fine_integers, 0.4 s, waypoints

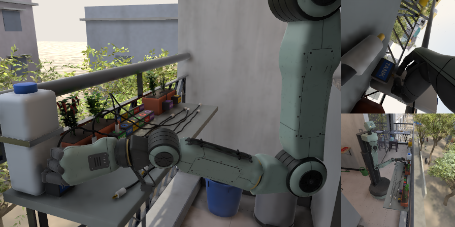R 452 388 71, 97 15 -17, -15 99 3, 0, tips 24 42 129, 26 68 131, 8 54 76, -14 52 67. Base. Camera -155 613 371, 68 -68 -28, -70 -71 0
45222,38800,7070,-1070,17445,1355,0,2394,4250,12904,2586,6771,13130,819,5410,7576,-1351,5203,6749,0,0,0

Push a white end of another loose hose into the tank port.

45178,38929,6481,-2160,17546,2260,0,2610,6053,11901,2845,5071,12025,821,5408,7586,-1349,5200,6757,-2,0,3
